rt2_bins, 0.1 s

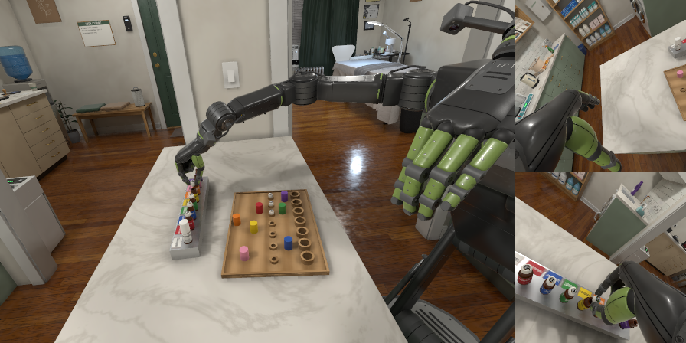R 663 -445 110, 4 -1 -100, 91 -41 4, 4, tips 15 32 124, 16 58 125, 6 45 64, -10 42 57, -22 41 52. L 448 128 335, 0 0 -100, -100 0 0, 96, tips 15 12 123, 21 -106 124, 4 -106 125, -13 -107 122, -28 -104 102. Base. Camera 746 290 511, -33 -81 -48, -91 41 -6

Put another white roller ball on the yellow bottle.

0 128 128 128 128 128 128 255 128 128 128 128 128 128 128 128 128 128 128 128 128 128 128 128 128 128 128 128 128 0 128 128 128 128 128 128 128 128 128 128 128 128 128 128 128 128 128 128
